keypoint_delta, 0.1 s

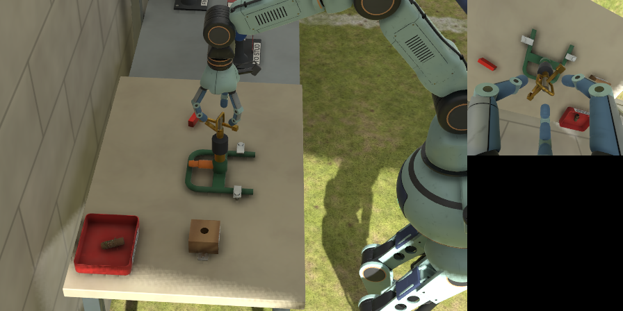R -16 1210 1455, 0 100 0, -23 0 -97, 63, tips 0 -40 146, 34 19 146, -34 20 147. Base. Camera 2265, 1 68 73, 100 -1 0

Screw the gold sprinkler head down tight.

R500500500463501500537501500t500500500i500500500m499500500 B500500500
